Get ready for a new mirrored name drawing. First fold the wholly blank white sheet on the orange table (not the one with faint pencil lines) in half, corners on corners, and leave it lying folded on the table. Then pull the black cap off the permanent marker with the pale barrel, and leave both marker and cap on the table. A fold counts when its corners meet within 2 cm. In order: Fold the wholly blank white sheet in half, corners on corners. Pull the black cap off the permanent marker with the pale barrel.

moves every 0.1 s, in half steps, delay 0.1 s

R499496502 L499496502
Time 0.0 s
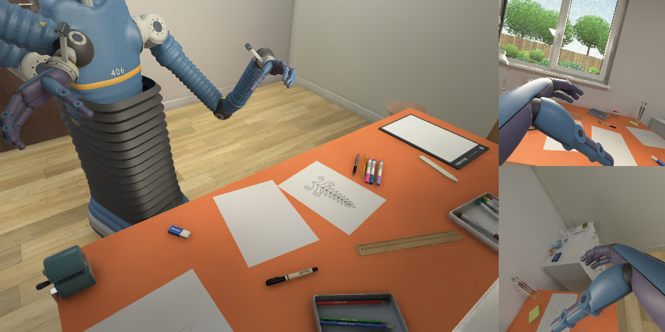C537 R408569379553540425416514447116t515473639i523611642m506611642r489611637e298490401 L521595498470533410421543543116t515527639i523389642m506389642r489389637e469680619

hold
R501496503499500497500
R504494502499502493500
R507492499500504488500
R511490497500504484500e513498498
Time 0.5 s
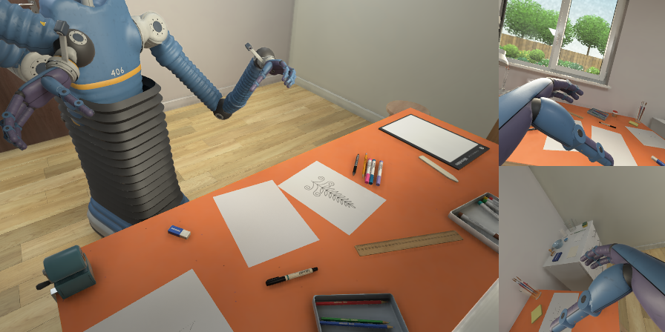C537 R408569379554538425416517448116t515473639i523611642m506611642r489611637e299490401 L521595498470533410421543543116t515527639i523389642m506389642r489389637e469680619

R513490498500506479500e516496500
R515486497499508477500e518498496
R518486496499508472500e519500494
R521484495499508468500e519500494
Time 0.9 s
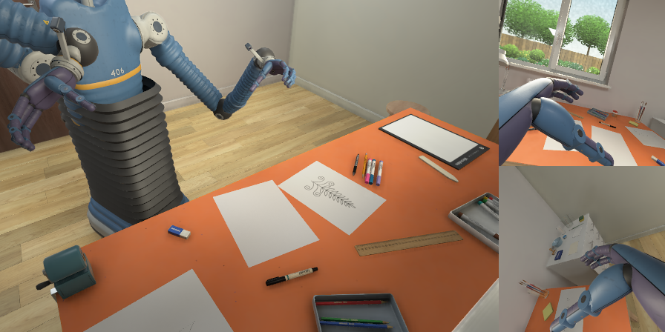C537 R412567378556529422417530452116t515473639i523611642m506611642r489611637e301490400 L521595498470533410421543543116t515527639i523389642m506389642r489389637e469680619

R522484494501510464500e522500494
R523484495502512460500e523502492
R526482494504514456500e524502493
R526482494503514454500e526502494
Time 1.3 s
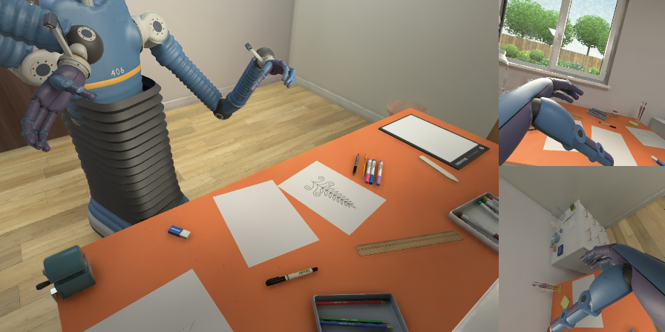C537 R417563376555515418426554460116t515473639i523611642m506611642r489612637e304490399 L521595498470533410421543543116t515527639i523389642m506389642r489389637e469680619

R528482495504516452500e526500494
R528484495506516448500e529502493
R529486493507518447500e530504491
R531486494506520444500e533504491
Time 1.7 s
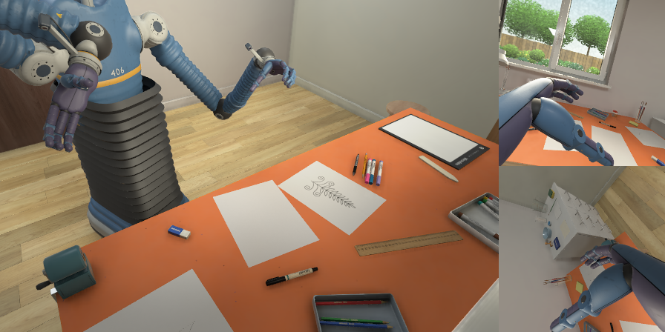C537 R423560374547499412446579471116t515473639i523611642m506611642r489612637e309490399 L521595498470533410421543543116t515527639i523389642m506389642r489389637e469680619

R530490496509520443500e533506491
R531490497509520441500e530506491
R532492499510522440500e532504492
R534496500513522439500e534506492
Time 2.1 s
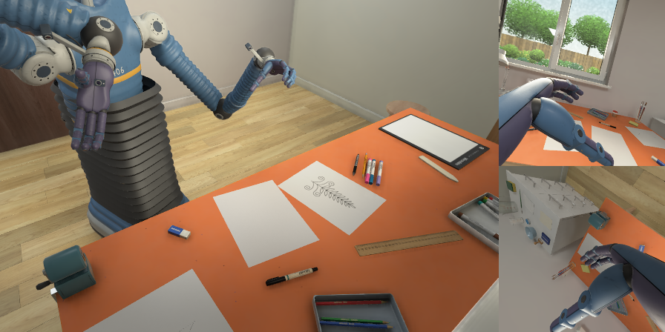C537 R429557372529489405482597484116t515473639i523611642m506611642r489612637e314491397 L521595498470533410421543543116t515527639i523389642m506389642r489389637e469680619

R536498501515524440500e533506491
R535500503517524441500e533508491
R537504504517524441500e533510491
R538504505518524439500e532508492
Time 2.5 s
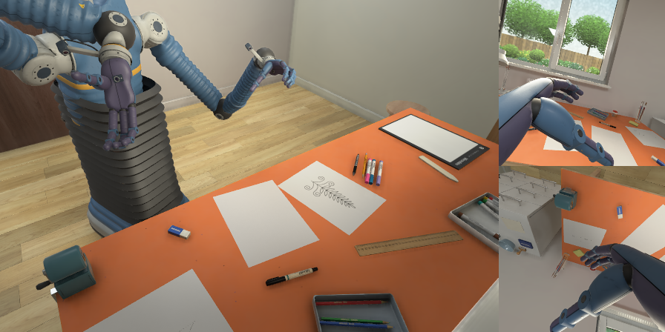C537 R436558373506494400524597495116t515473639i523611642m506611642r489612637e321492396 L521595498470533410421543543116t515527639i523389642m506389642r489389637e469680619

R539504508519524440500e532508492
R540506511522524444500e533510491
R542506512521524445500e533512491
R543508512522524448500e533512491
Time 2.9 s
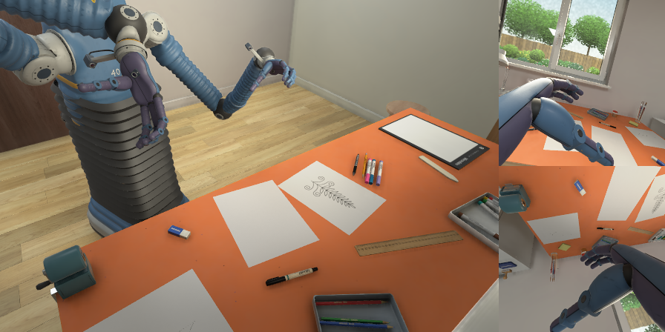C537 R445562375486514402567575501116t515473639i523611642m506611642r489612637e328494394 L521595498470533410421543543116t515527639i523389642m506389642r489389637e469680619

R542508514524524449500e530512491 L499498502
R542506514523522451500e527510492
R541506516523522453500e527512492
R541506516524520456500e526512494
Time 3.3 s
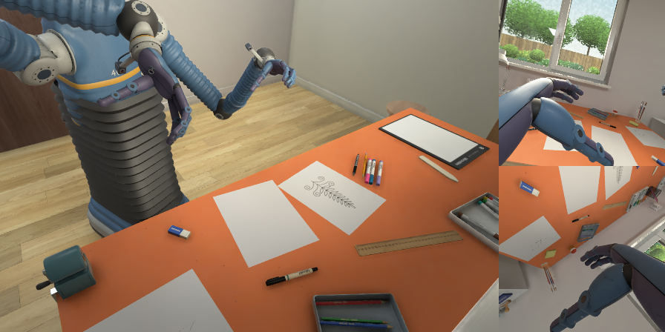C537 R454565378478538410589546498116t515473639i523611642m506611642r489612637e334496393 L521595498470533410421543543116t515527639i523389642m506389642r489389637e469680619

R541504516522520460500e526512494
R538502514520518463500e526512494
R535502515518516467500e523510495
R532500516517516468500e521508495
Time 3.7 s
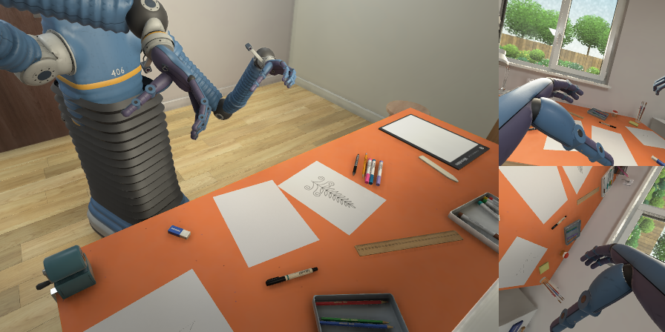C537 R462568381479556420597524491116t515473639i523611642m506611642r489612637e337497392 L521595498470533410421543543116t515527639i523389642m506389642r489389637e469680619

R529498514517514473500e521510495
R525498512515512476500e519510494
R522498510513510480500e516508495
R518496508511508483500
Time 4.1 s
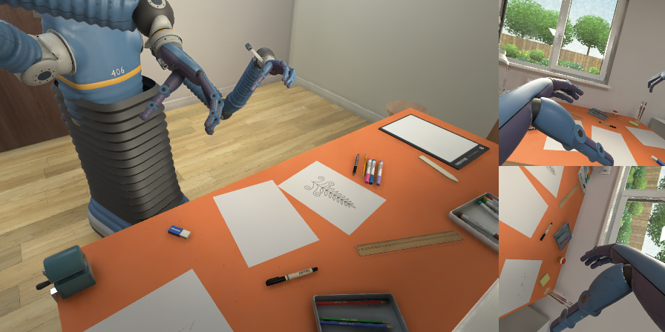C537 R469569385483569430598507483116t515473639i523611642m506611642r489612637e340498392 L521595498470533410421543543116t515527639i523389642m506389642r489389637e469680619

R512498507509506489500
R509498505505504491500
R504498505503504495500
hold
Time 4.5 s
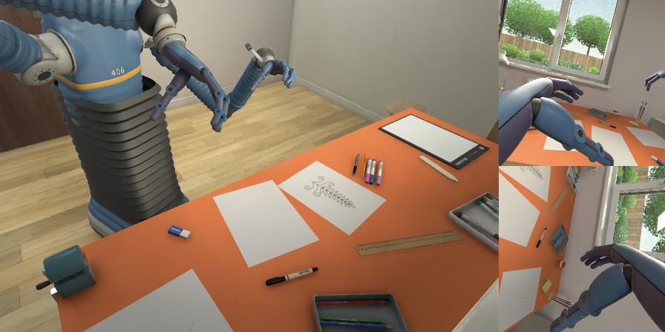C537 R472569386485574435598500478116t515473639i523611642m506611642r489612637e342499391 L521595498470533410421543543116t515527639i523389642m506389642r489389637e469680620

R499496502501500498500
hold
hold
hold
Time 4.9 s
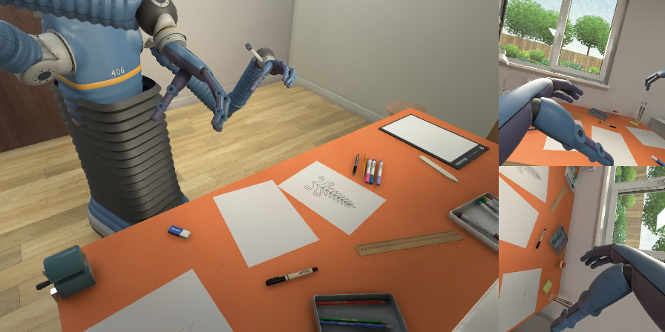C537 R473569386486575435598499478116t515473639i523611642m506611642r489612637e341499391 L521595498470533410421543543116t515527639i523389642m506389642r489389637e469680620

hold
R496496503
R495494502
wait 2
R499496502
hold
R499498502 L497498501
R499506502e511498509 L497506501e504504509
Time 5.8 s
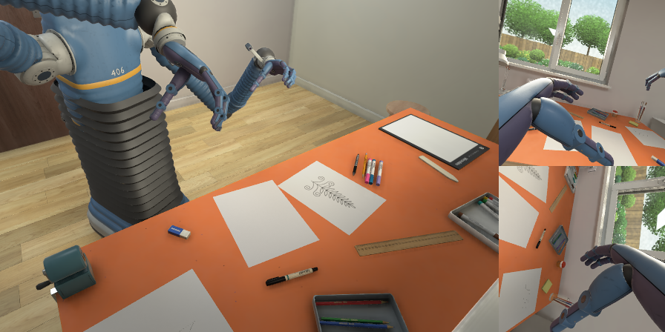C537 R472569387486575435598499478116t515473639i523611642m506611642r489612637e341499391 L521595498470533410421543543116t515527639i523389642m506389642r489389637e469680620

R500520500e512498516 L499518502e510512519
R500532500499500502500e512510516 L502532501e513522523
R500538500e512522511 L502540501e513532521
R499546502e511530509 L500548500500500500500e511538522
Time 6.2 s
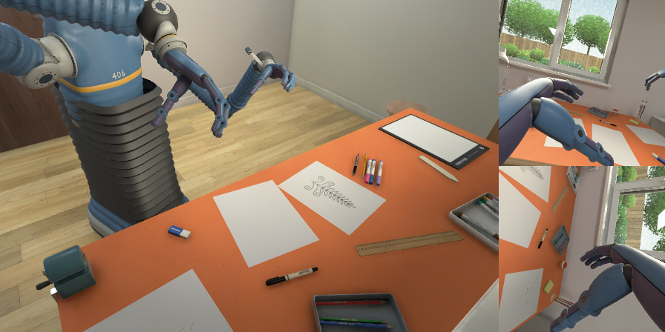C537 R472574386486575435598500478116t515473639i523611642m506611642r489612637e342499394 L521600498470533411421543543116t515527639i523389642m506389642r489389637e470683623

R497552501502500501500e513534505 L497552501e509542521
R497548501e511536504 L497546501e509542516
R498542499e511538501 L497540501499500502500e510540510
R499538502e512540500 L497538501e511540509
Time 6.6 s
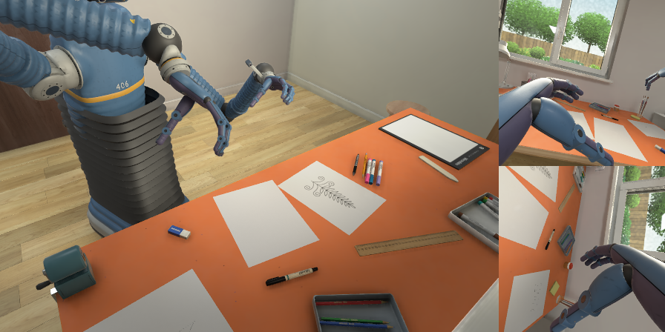C537 R473586386485575436598501478116t515473639i523611642m506611642r489612637e343506395 L521612498470533411420543543116t515527639i523389642m506389642r489389637e472691628

R499538502e510540499 L497540501e511540509
R497538501e510542499 L499538502e513542505
R498538499e508544498 L500536500500500500500e514542503
R498538499e509544496 L498538499e513542505
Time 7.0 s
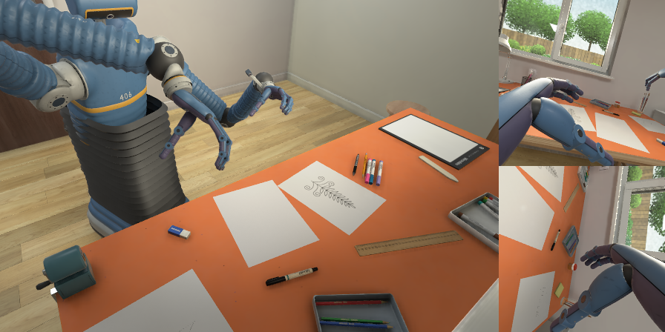C537 R473595386485575435598501478116t515473639i523611642m506611642r489612637e344514395 L521621498469532411420542543116t515527639i523389642m506389642r489389637e474700630

R497536501e508542498 L497536501e513540505
R497536501e508542498 L497536501e513540505
R497536501e508544498 L497536501e513542505
R497536501e508544498 L497536501e516542504
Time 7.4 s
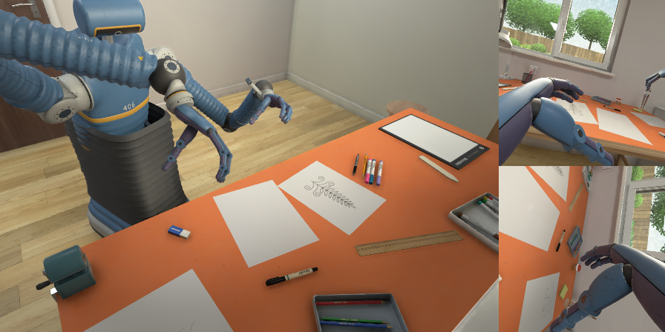C537 R473604386485575435598501478116t515473639i523611642m506611642r489612637e344523395 L521630498469533411420542543116t515527639i523389642m506389642r489389637e477709632

R497536501e508544498 L499536502e518542505
R497536501e508546498 L499536502e518542505
R497534501e507546499 L497534501e518542505
R496530503e506544501 L496532500e519540506
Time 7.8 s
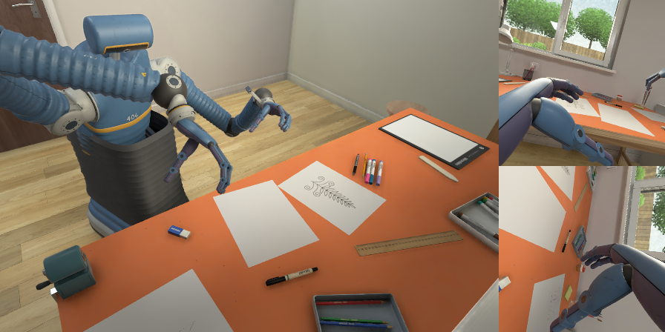C537 R473613386485575435598501478116t515473639i523611642m506611642r489612637e344532395 L522639498469533411420542543116t515527639i523389642m506389642r489389637e480718634

R496524503e504540502 L497526501499500497500e524536506
R495516502498500499500e500538504 L497516501e529532502
R495504502e501520507 Le522516505
R495492502e502502508 L495494502
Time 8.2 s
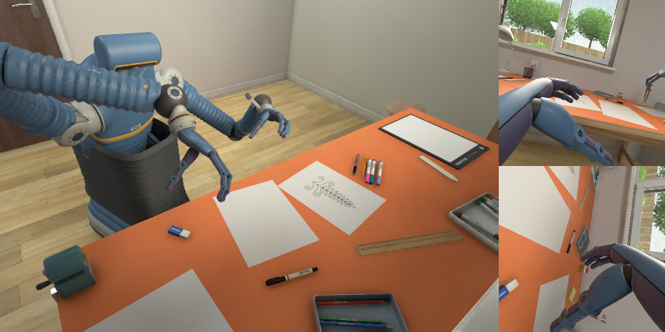C537 R472620386485575435598500478116t515473639i523611642m506611642r489612637e342542396 L521646498470533411420543543116t515527639i523389642m506389642r489389637e487726636

R496488503499500497500e509492505 L496490503
Re515500497 L497500501
L501504498500500500500
hold
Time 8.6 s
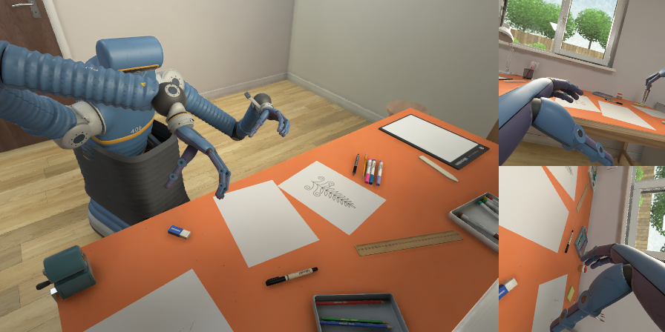C537 R472618387486574435598499478116t515473639i523611642m506611642r489612637e342540397 L521644498470533410421543543116t515527639i523389642m506389642r489389637e487725636

R498498499 L498500499
Li498500500m499512500r500504501
L497498501i495500500m498544490r499528498
Li493500500m499567465r500569474
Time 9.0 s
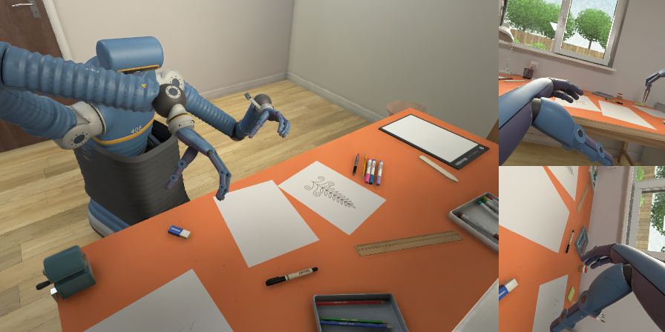C537 R472618387486574435598499479116t515473639i523611642m506611642r489612637e341541397 L521645498470533410421543543116t515527639i523389642m506391642r489389638e487725636

Li494500500m501559449r501573445
Lm502532451r503547438
Lr502513459
Lm501502488
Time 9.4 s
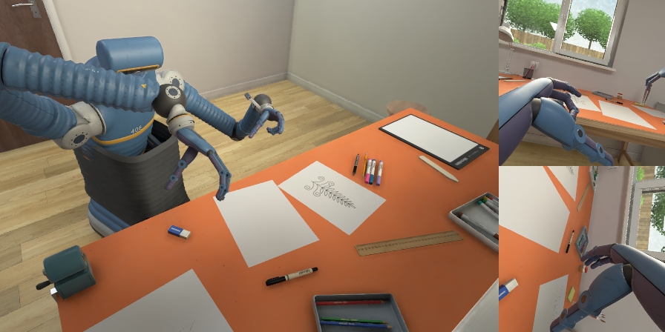C537 R472618387486575435598499479116t515473639i523611642m506611642r489612637e341541397 L521645498470533410421543543085t515527639i515389642m506465587r491469579e487725636

Lr500500496
hold
Ri498500500m499488500r500496501 Lr500500499
Ri496500500m498460491r499472498
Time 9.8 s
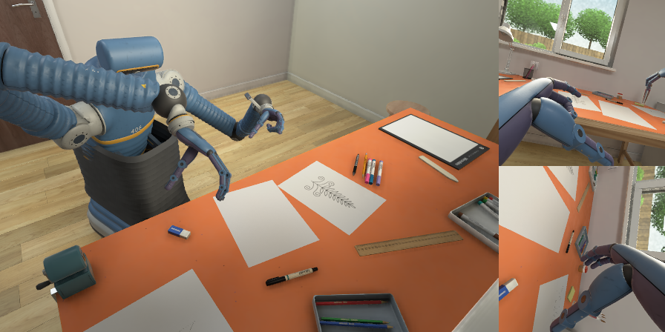C537 R472618387486575435598499479116t515473639i523611642m506611642r489611637e341541397 L521645498470533410421543543085t515527639i515389642m507466581r491469571e487725636

Ri493500500m499431461r500431474
Ri494500500m501439445r501427445
Rm502467451r503453438
Rr502487459
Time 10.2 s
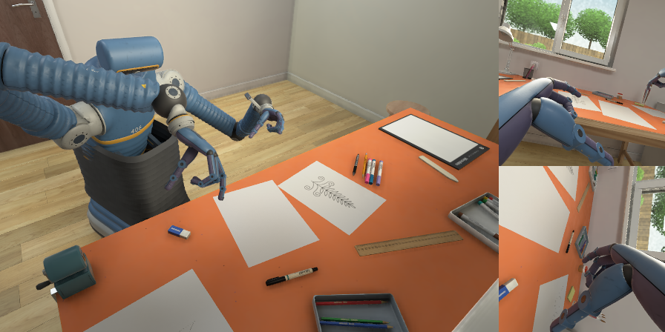C537 R472618387486575435598499479086t515473639i516611642m505538597r490536599e341541397 L521645498470533410421543543085t515527639i515389642m507466581r491469571e487725636

Rm501498491
Rr500500496
R500498500503502499500t500503501i500497500 Lt500498501i500503500
R506500501505504496500t500506502i500494500r500500499e515516485 L495496497501500498500t500495502i500506500
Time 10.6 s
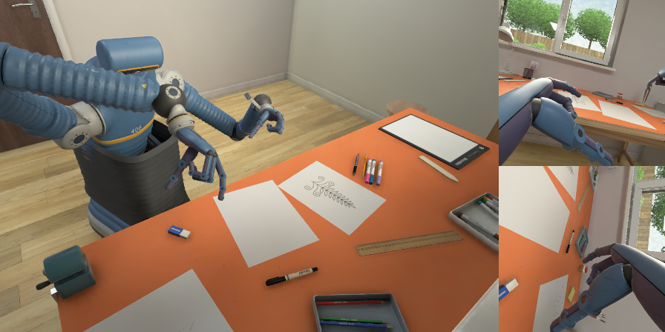C537 R472619387486575435598499478084t515473639i515611642m507534581r491531571e341541397 L521645498470533410421543543085t515527639i515389642m507466581r491469571e487725636

R512502502507506492500t500509502i500491500e518528471 L491496491502500496500t500492502i500509500
R519504499513510489500t500510502i500490500e522542460 L487494486503502495500t500490502i500510500
R525504500518514485500t500510503i500489500e523552453 L483490481504502493500t500490502i500511500
R527508501520516481500t500509502i500489500e527558451 L481492480505502491500t500492502i500511500
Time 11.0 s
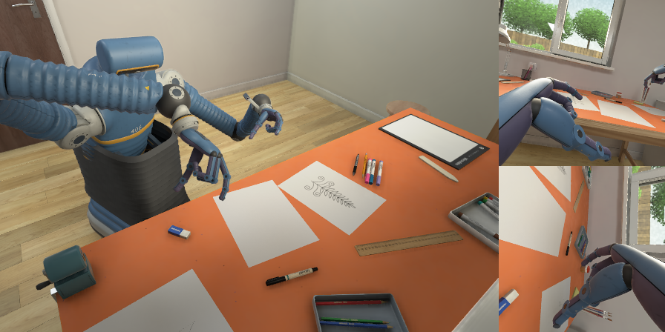C537 R477620388488582444595494471066t515484642i515598642m507534581r491531571e345548389 L519644495470536411423545544067t515516642i515402642m507466581r491469571e490724634

R529508502518516480500t500512500i500489500e526558453 L481492480505502491500t500490500i500511500
R528504504518514480500t500511499i500490500e524552461 L481488480505502491500i500511500
R529506502518514480500t500508499i500490500e523538474 L481492480507502492500i500511500
R529506502518516480500t500502500i500489500e523526483 L481492480507502492500t500495500i500511500
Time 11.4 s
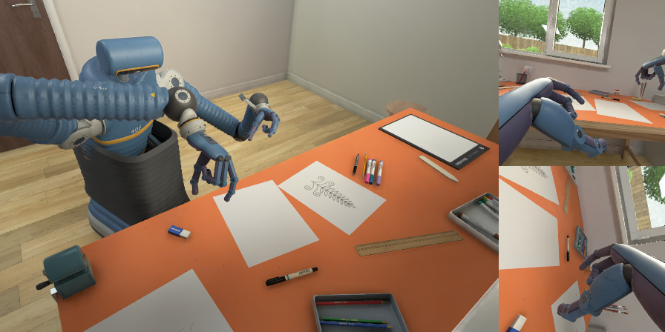C537 R484623389494590457590486458047t515497645i515584642m507534581r491531571e349558382 L515644491471541414426548547052t515507644i515416642m507466581r491469571e494722630

R528506504518516480500t500503498i500489500e525518488 L483490481505502491500t500493499i500511500
R528506504520514481500t500505498i500489500 L481492480505502491500t500490499i500511500
R528508504520514481500t500506500i500489500 L481492480505500491500t500493501i500511500
R529508502518514480500t500508501i500489500 L481492480505500491500t500492501i500505500
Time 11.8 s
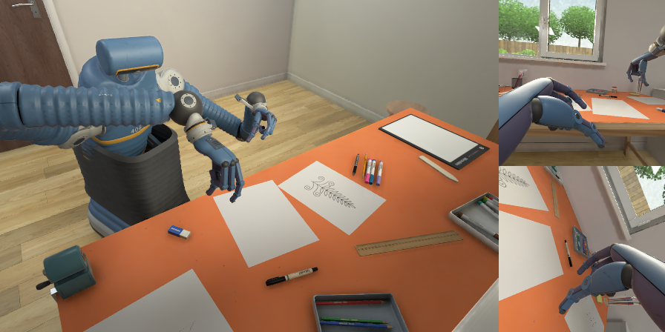C537 R490625390502595469583482447038t515500643i515572642m507534581r491531571e351561380 L512643487473546415429550550038t515500643i515428642m507465581r491469571e496720627

R527508501518514480500t500509501i500495500 L483490481505502491500t500491501i500505500
R526508503520516481500t499511501i500496500 L481492480505502491500t499489501i500504500
R528508504519516483500t499512501 L481492480504502493500t499488501
R528508504517514482500t499512501 L481492480506502494500t499498500m500501500
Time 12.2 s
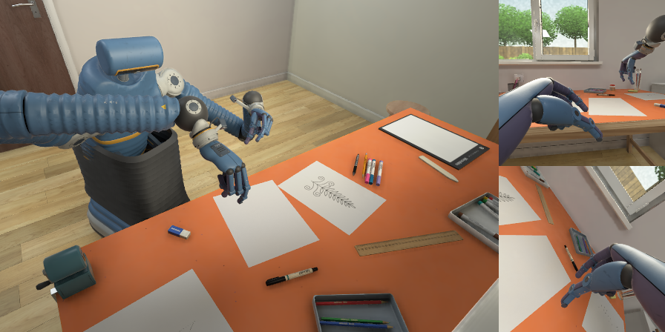C537 R497627391512598482573479435025t516509644i515564642m506535580r491531571e354564378 L509642483475551417433552552026t516490644i515435642m506464580r491469571e500718623

R528506504518514480500t499503501i500495499m500499499r500500499 L483490481507502492500t499497501i500505499m500501497r500499497
R526506503518514480500t499500500i499500500m500499500r500500499 L481490480505502491500t499498500i499500500m500502500r500500499
R526510503520516481500t498502500r501500500 L481492480505502491500t499495500i500499500r500500501
R528510504520516481500t499503499i500502500r500500501e521530487 L481492480505502491500t499497500
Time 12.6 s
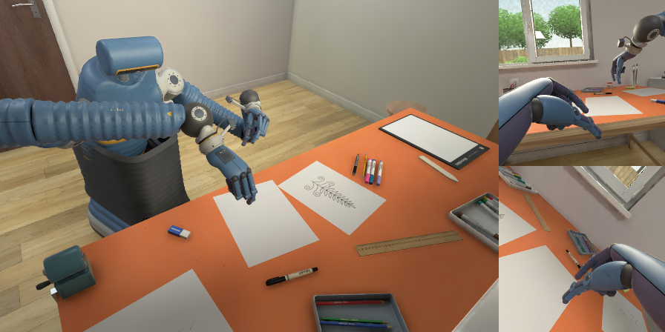C537 R503629393524597494563480425020t516514645i515562642m506535580r491531570e357567377 L505641478477555420437554556022t516488645i515438642m506464580r491468569e504715618

R527510506518514480500 L481490480505502491500t499496500r500500501
R527508506518514480500t498504500 L481492480505502491500t499495500
R525506505518516480500t499502500i500498500 L481490480505502491500
R527508506520516481500t499504500i500496499m500499497r500500497 L481492480505502491500t499499500
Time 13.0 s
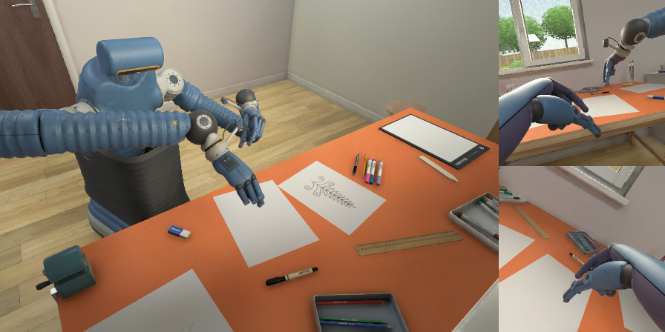C537 R510632394537593504551483416018t516516644i515563642m506536580r491531571e360572375 L502640474479560423441555559020t516485644i515436642m506464580r491468571e508713612

R528510504520514481500t499502500i500501500m500498500r500500499 L483492481504502493500t499496500i500504499m500501499r500500498
R528512504518514480500i499500500 L483492481504502493500t499498500i499500500m500501501r500500499
R527510506518516480500t499504500i500498499m500498499r500500499 L481490480505502491500t499497500i500502499m500501500
R527510506520516481500t499502500i500501501m500499501r500500501 L481490480505500491500t499500500i500498501r500500501
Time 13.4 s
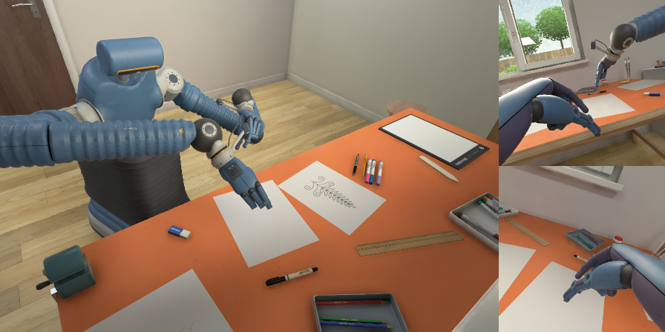C537 R517635395550586512539490409016t516517645i515562642m506535580r491531570e363576373 L499639470482564425445556561018t516484644i515437642m506464580r491468569e511710606

R527510506519514483500t499503500i501499500m500499500 L481492480507500492500t498499500i501500500
R524518506516514484500t499501500i500503501m500499501 L481492480507502492500t499496500i500503499m501501498r500500499
R519524506513512484500t499502500e525538488 L483492481505502491500i500504499m501501496r500500496
R511540504508506490500i499501500 L482492483504502493500m501500496
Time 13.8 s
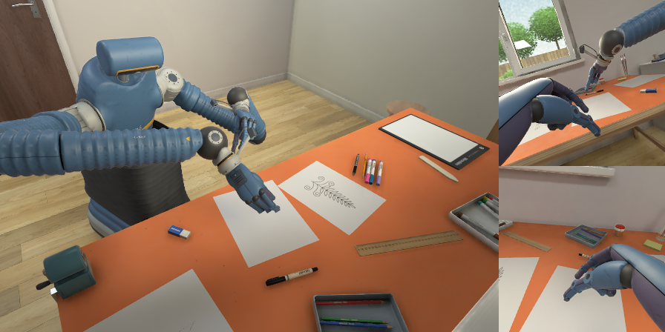C537 R524638397562577517528498404016t516518645i516562642m506535580r491531570e367581372 L495638465485568428449557565017t516483645i515439641m506464579r491468570e514706599

R504548500505502496500 L482492483504502493500t499499500i500497501m500501501r500500502
R501540503 L488492489503502495500t498500500m500501501
R499528502 L492494493502500496500
L496496498501500498500m500502501
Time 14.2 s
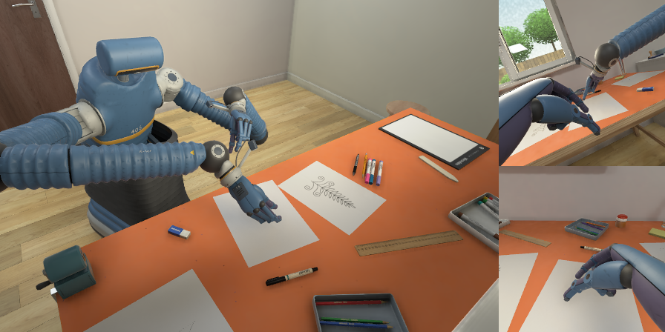C537 R525647397564574518527501404016t516518645i515563642m506535580r491531570e370587370 L493638462487571430452557567017t516482645i515437642m506464579r491469570e516704594

R497500501
hold
hold
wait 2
L499494502
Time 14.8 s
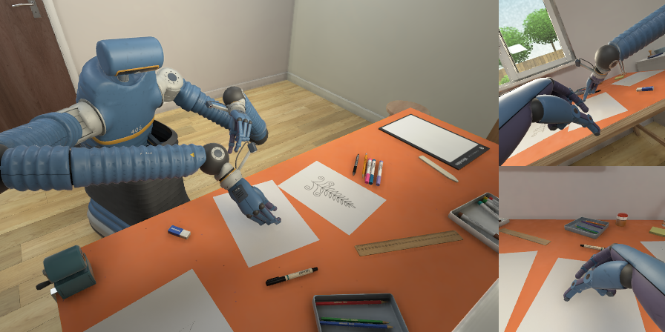C537 R525649397564574518527501404016t516518645i515563642m506535580r491531570e370588369 L492638462488571431452557567017t516483645i515436642m506464580r491468571e517703594

hold
hold
hold
R500506500 L495500502498500499500
R498518499498502499500 L491506500495500497500
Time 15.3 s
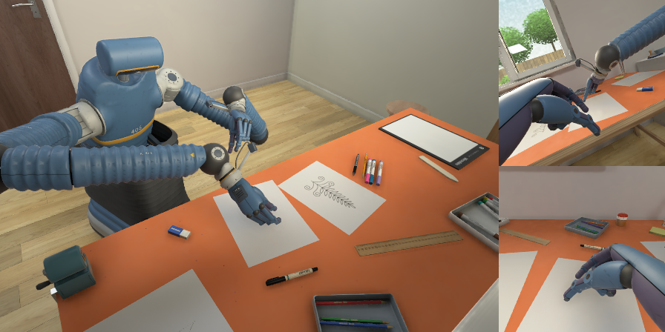C537 R525648397564574518527501404016t516518645i515563642m506535580r491531570e370588369 L492638462488571431452557567017t516483645i515436642m506464580r491468571e517703593

R496524498 L488514498494500494500
R497522501 L484520496490500492500
R497520501 L480528496486500492500
R498520504 L476536494484500491500
